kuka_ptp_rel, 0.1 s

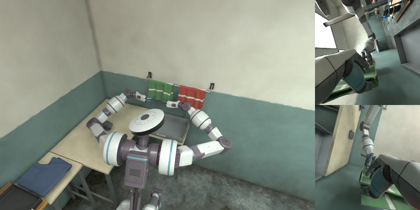R joints 101 56 -57 113 122 -27 -109, 785 -73 1068, 83 51 -24, -47 86 20, 40, tips 21 28 153, 30 88 155, 6 88 155. L joints 99 47 -48 95 141 -55 -132, 808 81 1076, 61 -76 -23, 73 65 -20, 40, tips 21 -28 153, 30 -88 155, 6 -88 154. Torso joints 291. Base. Camera -656 -250 2093, 79 15 -59, 19 -98 1

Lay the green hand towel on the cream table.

R: GRIP(40.0)
L: GRIP(39.5)
